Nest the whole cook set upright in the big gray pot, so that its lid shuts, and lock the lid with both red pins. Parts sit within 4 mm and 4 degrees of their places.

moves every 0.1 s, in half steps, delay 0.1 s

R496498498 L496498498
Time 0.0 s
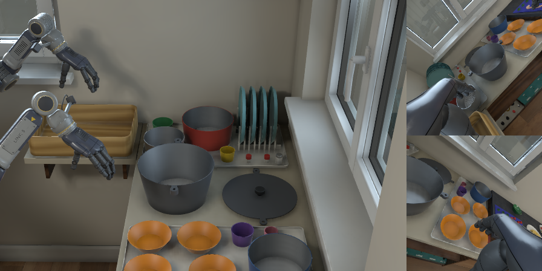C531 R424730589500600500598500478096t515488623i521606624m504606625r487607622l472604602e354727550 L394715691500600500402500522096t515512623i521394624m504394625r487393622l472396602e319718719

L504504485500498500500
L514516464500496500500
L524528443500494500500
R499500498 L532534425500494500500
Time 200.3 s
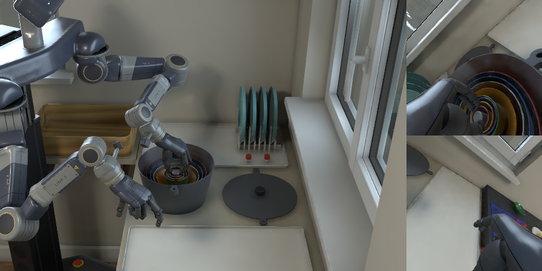C531 R459751561500600500597500474096t515487623i524606624m506606625r490540566l479539560e376750551 L481772650502600504400502500025t514474625i524434625m506434625r490458558l478459553e476711722

Ll501502503
Li500499500r499499503l501502504
L498498501r500500502l500500503
L498486501r500500502l500500502
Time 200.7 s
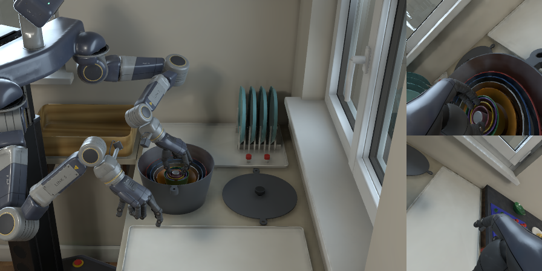C531 R459751561500600500597500474096t515487623i524606624m506606625r490540566l479539560e376750551 L481772650502600504400502500031t514476625i524431625m506431625r490459563l479461556e476711722

L498476501l500500502
L498482501r500501501
Lr500501501
hold
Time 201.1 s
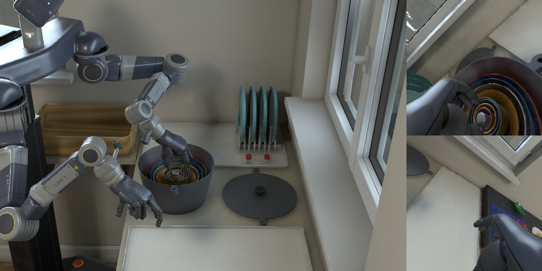C531 R459751561500600500597500474096t515487623i524606624m506606625r490540566l479539560e376750551 L481768650502600504400502500031t514476625i524430625m506430625r490459565l478461559e477710722

hold
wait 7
L502498511499500491500
L506496520496500483500e497488517
L510496525495500479500
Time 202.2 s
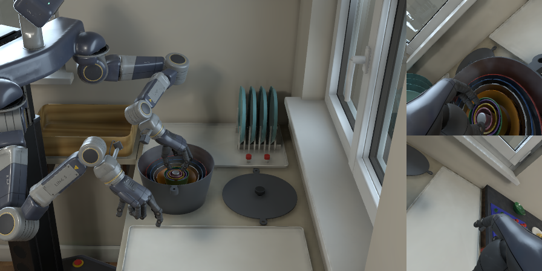C531 R459751561500600500597500474096t515487623i524606624m506606625r490540566l479539560e376750551 L481768651507600503400507500031t514476625i524430625m506430625r490460566l478461560e476709724

L511498527497500481500
L507504522499500484500
L506508513499500488500
L502510503
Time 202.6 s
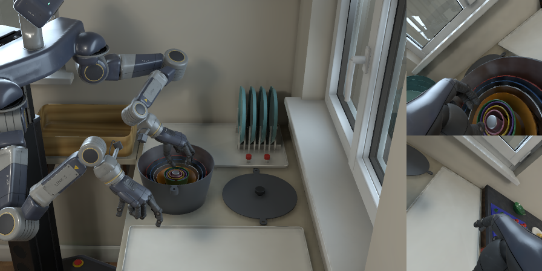C531 R459751562500600500597500474096t515487623i524606624m506606625r490540566l479539560e376750551 L484769656520598501402520500031t514476625i524430625m506430625r490460566l478461560e475709727

L501510497
L502506492
L500500490
L500498490
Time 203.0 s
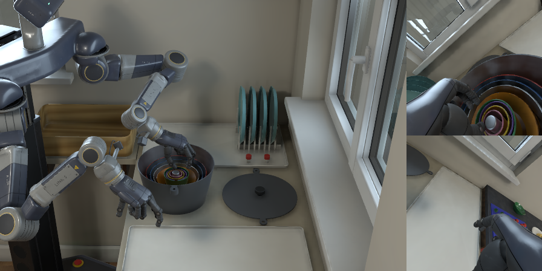C531 R459751561500600500597500474096t515487623i524606624m506606625r490540566l479539560e376750551 L485770655521598501402521500031t514476625i524430625m506430625r490460566l478461560e475710726

L500498490
hold
hold
L497492502
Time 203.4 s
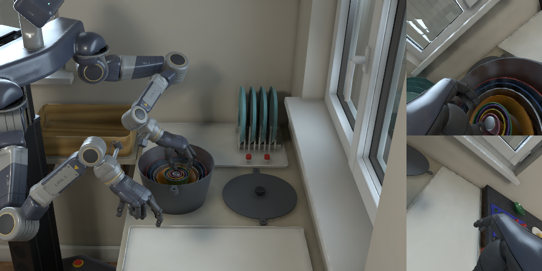C531 R459751561500600500597500474096t515487623i524606624m506606625r490540566l479539560e376750551 L485770653521598501402521500031t514476625i524430625m506430625r490460566l478461560e476710724

L497486502499500503500
L493488497498500508500
L489496491499500513500e503494501
L488498489500500514500
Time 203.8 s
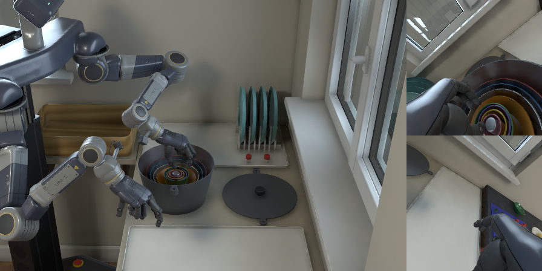C531 R459751562500600500597500474096t515487623i524606624m506606625r490540566l479539560e376750551 L484768652517599500401517500031t514476625i524430625m506430625r490460566l478461560e476709725

L487498487500500514500
L488500489500500514500
L489500491499500513500
L491500494
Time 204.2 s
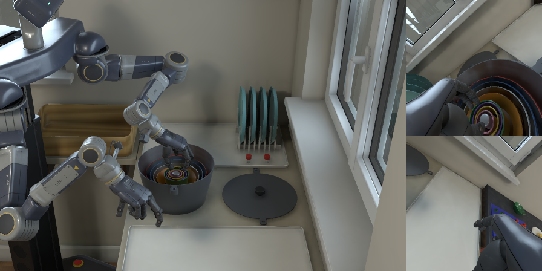C531 R459751561500600500597500474096t515487623i524606624m506606625r490540566l479539560e376750551 L482768650507600500400507500031t514476625i524430625m506430625r490460566l478461560e476710724

hold
hold
hold
hold
L498498501
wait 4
L501498509500500493500
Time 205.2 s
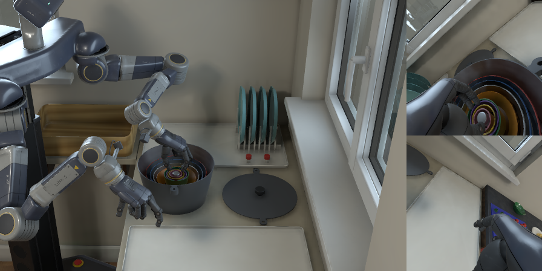C531 R459751561500600500597500474096t515487623i524606624m506606625r490540566l479539560e376750551 L481768649504600500400504500031t514476625i524430625m506430625r490460566l478461560e476710723

L504496517502500484500
L506496520501500480500
L506498520499500481500
L503504515500502486500
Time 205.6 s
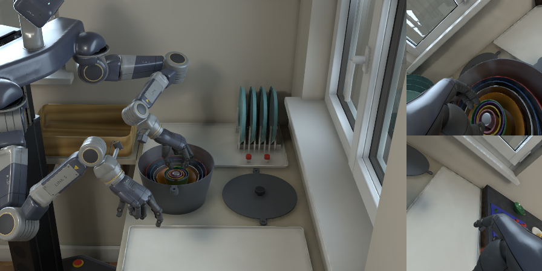C531 R459751561500600500597500474096t515487623i524606624m506606625r490540566l479539560e376750551 L482768652513599500401513500031t514476625i524430625m506430625r490460566l478461560e476710724

L501510509500500490500
L501512502
L502508496e503498491
L503504493
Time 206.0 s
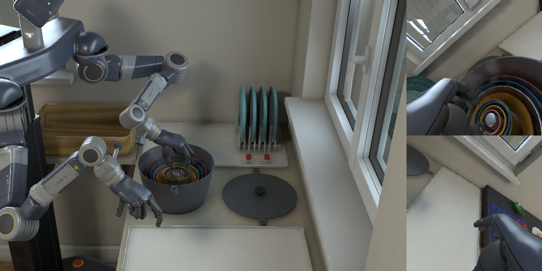C531 R459751562500600500597500474096t515487623i524606624m506606625r490540566l479539560e376750551 L484770654521598500402521500031t514476625i524430625m506430625r490460566l478461560e476710724

L504500492
L501498494
hold
L497492502
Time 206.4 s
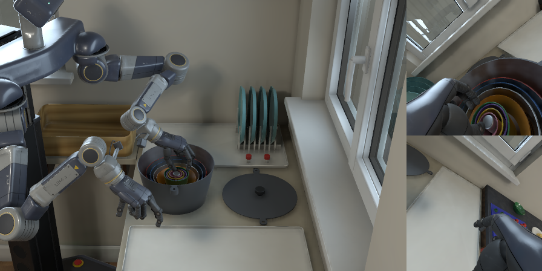C531 R459751561500600500597500474096t515487623i524606624m506606625r490540566l479539560e376750551 L484770652521598500402521500031t514476625i524430625m506430625r490460566l478461560e476710723

L494486502499500503500
L493488497500500507500
L491494494499500513500
L492498491500500514500
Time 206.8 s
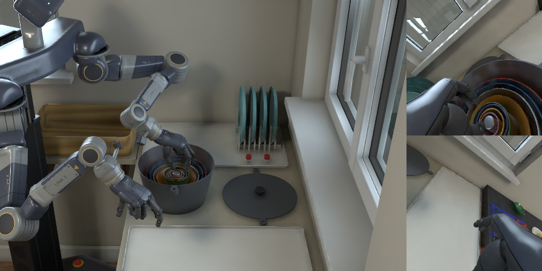C531 R459751562500600500597500474096t515487623i524606624m506606625r490540566l479539560e376750551 L483768652517599500401517500031t514476625i524430625m506430625r490460566l478461560e476710724

L492500491500500514500
L490500490500500514500
L492500491500500514500
hold
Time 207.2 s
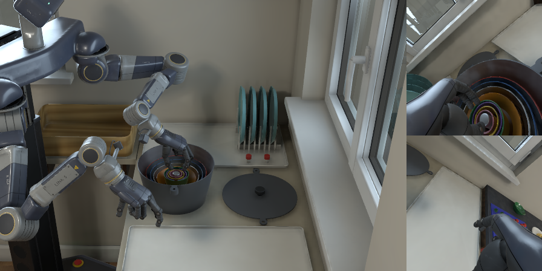C531 R459751561500600500597500474096t515487623i524606624m506606625r490540566l479539560e376750551 L482768650507600500400507500031t514476625i524430625m506430625r490460566l478461560e476710723

hold
hold
hold
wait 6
L496474501e504482499
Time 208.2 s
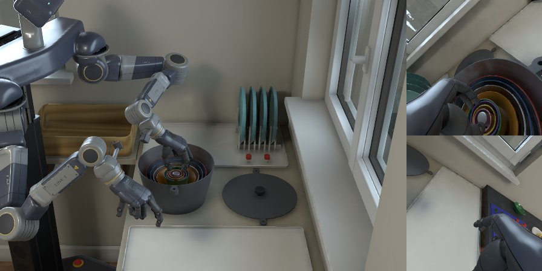C531 R459751561500600500597500474096t515487623i524606624m506606625r490540566l479539560e376750551 L481768649504600500400504500031t514476625i524430625m506430625r490460566l478461560e476711723

L496450501e505472497
L498436501e505466504
L498432501t501495500i500504500m500504500
L498440501t501494500i500505500m500505500
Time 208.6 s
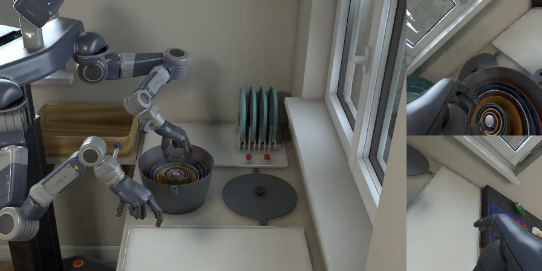C531 R459751561500600500597500474096t515487623i524606624m506606625r490540566l479539560e376750551 L481758649504600500400504500031t514476625i524430625m506431625r490460566l478461560e477706723

L497456499i500505500m500505500
L498476501t500495498i499502499m500502499
L498492501t502481493i498509497m500509496r500499498l500500498
Lt500495498i499503499m500503499r499500500l501500500
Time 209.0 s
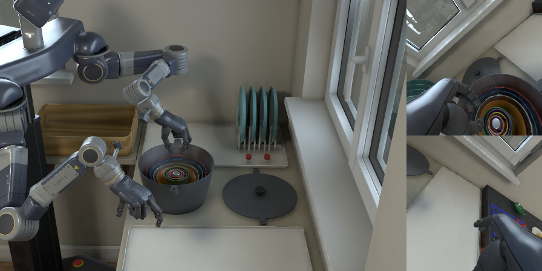C531 R459751561500600500597500474096t515487623i524606624m506606625r490540566l479539560e376750551 L481750649504600500400504500012t516465622i523438624m506438624r490460565l478461559e477702723

Lt501485495i499508498m500508497r500500498l501500498
Lt503478490i499512496m499511495r500500497l500500497
Lt503477489i499512496m499512495l500500497
Lt499517506i501493503m501491504r500500502l500500502
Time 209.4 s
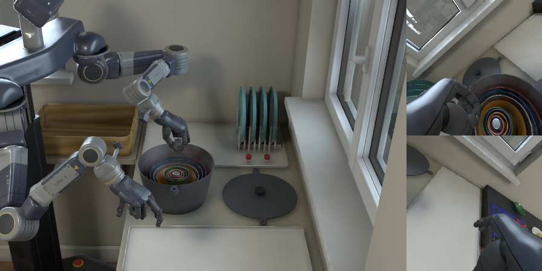C531 R459751561500600500597500474096t515487623i524606624m506606625r490540566l479539560e376750551 L481750649504600500400504500000t517451618i523444623m505447620r490460563l479460557e477702723

L500500500t498520507m501489505r500500502l500500502
Lr500500502
L498500501r500500502l500500501
hold
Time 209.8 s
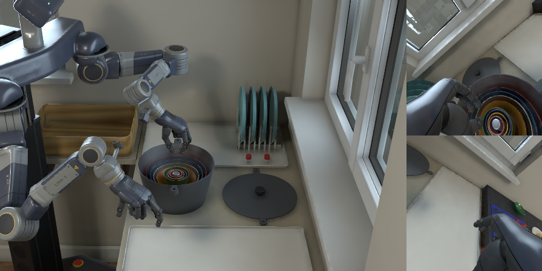C531 R459751561500600500597500474096t515487623i524606624m506606625r490540566l479539560e376750551 L481750649504600500400504500016t515469624i523437626m506437625r490460565l478461558e477702723

hold
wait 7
R498494501 L498494501
R498480501e503478498 L498480501e499478503
R498464501e503462498 L498464501e500460500
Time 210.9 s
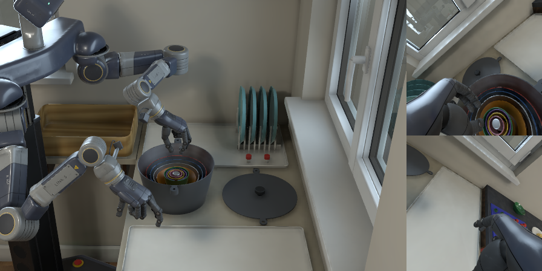C531 R459750562500600500597500474096t515487623i524606624m506606625r490540566l479539560e377748550 L481749649504600500400504500018t515470624i523437626m506437625r490460566l478461559e477700723

R498452501e505454497 L498452501e500456500
R498452501e507456496 L496452501e500460500
R498458501e504460499 L498458501e500462500
R498462501e503462501 L498462501e500464500
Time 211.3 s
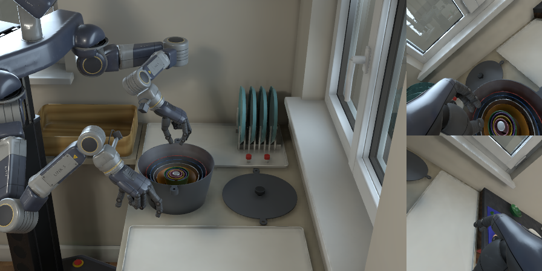C531 R459742562500600500597500474096t515487623i524606624m506606625r490540566l479539560e377741550 L481740649504600500400504500018t515470624i523437626m506437625r490460566l478461559e477693723

R498468501e499464503 L498468501e498466501
R498480501e495474506 L497482499e498474501
hold
hold
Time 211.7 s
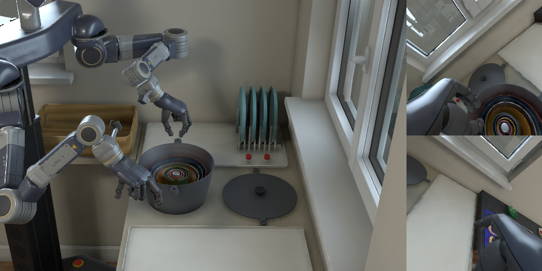C531 R459735562500600500597500474096t515487623i524606624m506606625r490540566l479539560e377733550 L481734649504600500400504500018t515470624i523437626m506437625r490460566l478461559e477685723

hold
hold
hold
R496498501
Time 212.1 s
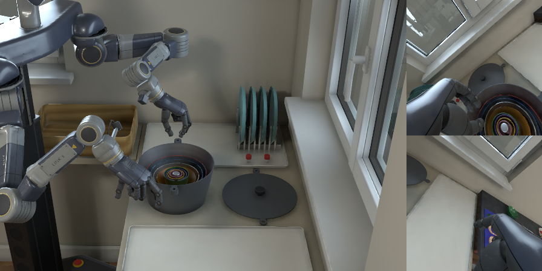C531 R459735561500600500597500474096t515487623i524606624m506606625r490540566l479539560e376733551 L481734649504600500400504500018t515470624i523437626m506437625r490460566l478461559e477685723

L499498506
L507496522500500490500
L517494539501500480500
L527494557500498471500
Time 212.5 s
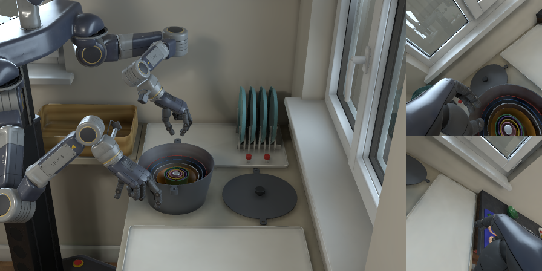C531 R459735561500600500597500474096t515487623i524606624m506606625r490540566l479539560e376734551 L483734653511599501401511500018t515470624i523437626m506437625r490460566l478461559e476684727

L533496570499498467500e468480567
Re503500501 L533500570501498466500e463478566
L529500565500498468500e463484559
L522500550499498474500e469488547
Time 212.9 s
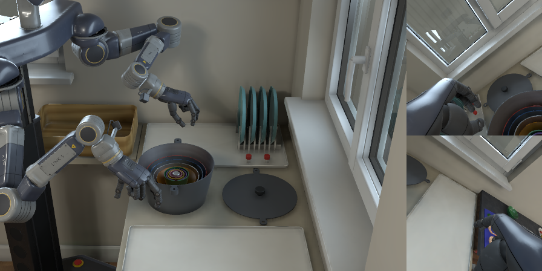C531 R459735562500600500597500474096t515487623i524606624m506606625r490540566l479539560e376734551 L492733668535594501406535499018t515470624i523437626m506437625r490460566l478461559e468681742

L515500536499500481500
L507500517500500490500
hold
L500498500
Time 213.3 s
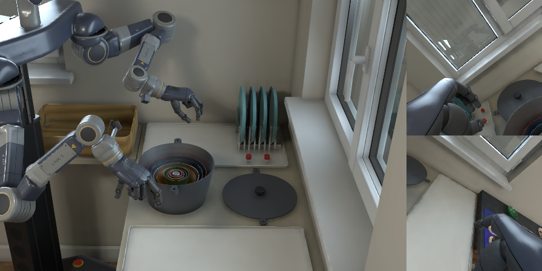C531 R459735562500600500597500474096t515487623i524606624m506606625r490540566l479539560e376733551 L494733673543590501410543498018t515470624i523437626m506437625r490460566l478461559e465680746

hold
hold
Le498512504
Le488548515
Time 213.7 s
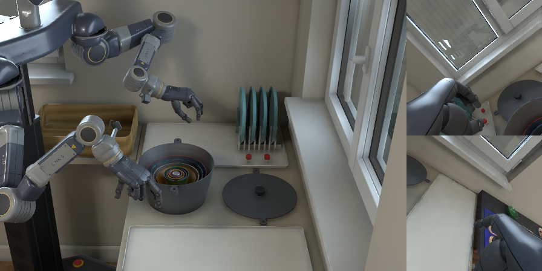C531 R459735561500600500597500474096t515487623i524606624m506606625r490540566l479539560e376734551 L494733673543590501410543498018t515470624i523437626m506437625r490460566l478461559e464680746

Le480578516
Le475588512
Le471588510
R498500501 Le467588505
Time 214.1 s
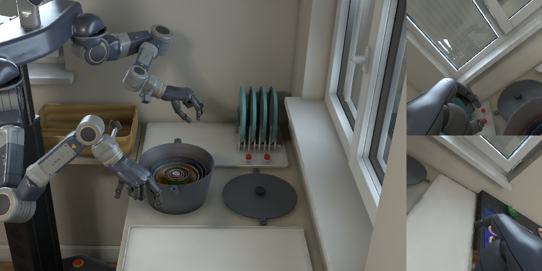C531 R459735562500600500597500474096t515487623i524606624m506606625r490540566l479539560e376734551 L494733673543590501410543498018t515470624i523437626m506437625r490460566l478461559e459698750

Le464586498
Le463584491
Le459582486
Le456580481
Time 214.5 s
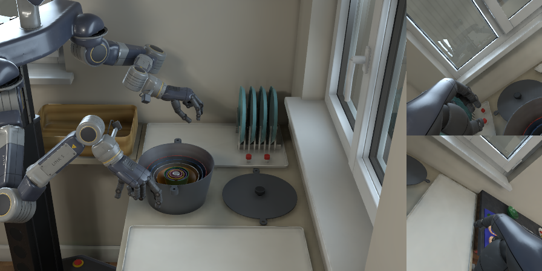C531 R459735562500600500597500474096t515487623i524606624m506606625r490540566l479539560e376734551 L494733673543590501410543498018t515470624i523437626m506437625r490460566l478461559e450717748

Le454576475
Le454572471
Le452570465
Le450568459
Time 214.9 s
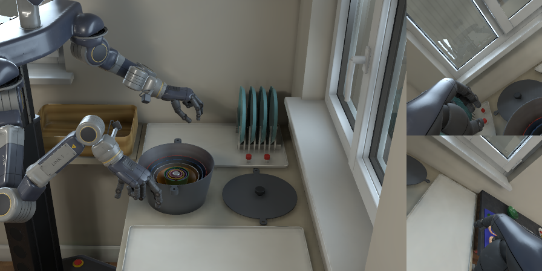C531 R459735562500600500597500474096t515487623i524606624m506606625r490540566l479539560e376734551 L494733673543590501410543498018t515470624i523437626m506437625r490460566l478461559e443729744

Le450562454
Le446558449
Le446552445
Le446548442
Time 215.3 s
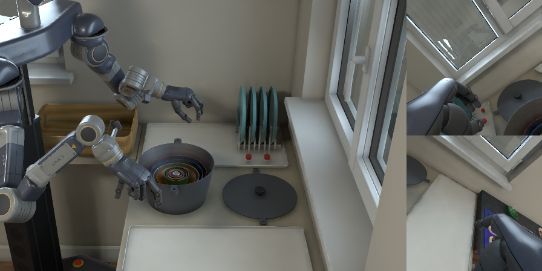C531 R459735562500600500597500474096t515487623i524606624m506606625r490540566l479539560e376734551 L494733673543590501410543498018t515470624i523437626m506437625r490460566l478461559e431743734

Le447542437
Le449536436
L498500501e455528441
Le474514465
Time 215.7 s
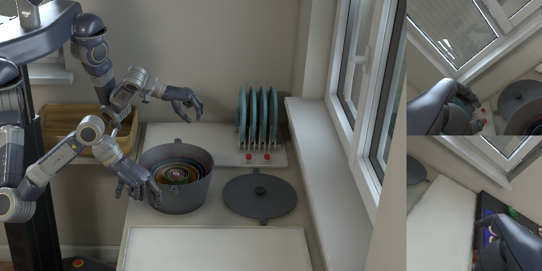C531 R459735561500600500597500474096t515487623i524606624m506606625r490540566l479539560e376734551 L494733673543590501410543498018t515470624i523437626m506437625r490460566l478461559e417754718

hold
hold
hold
hold
L501498504
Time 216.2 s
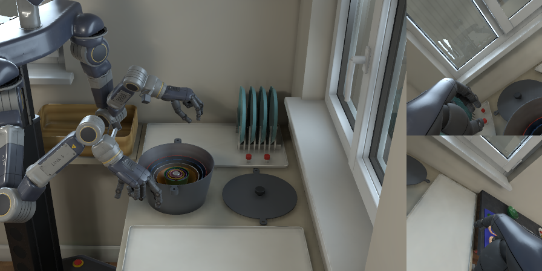C531 R459735562500600500597500474096t515487623i524606624m506606625r490540566l479539560e376734551 L495733673543590501410543498018t515470624i523437626m506437625r490460566l478461559e416754716

L512498525501500497500
L525500551501500494500
L537502572499500491500e452502504
L546500585499498488500e465496519
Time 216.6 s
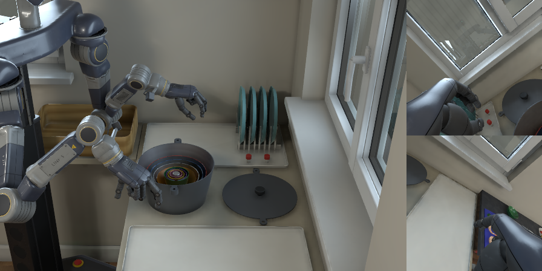C531 R459735561500600500597500474096t515487623i524606624m506606625r490540566l479539560e376734551 L500733682546589501411546498018t515470624i523437626m506437625r490460566l478461559e409755716

L550500594500498490500e476492533
L551500596500500490500e484488537
L551498596499500488500e490494521
L552500595499498488500e498500501
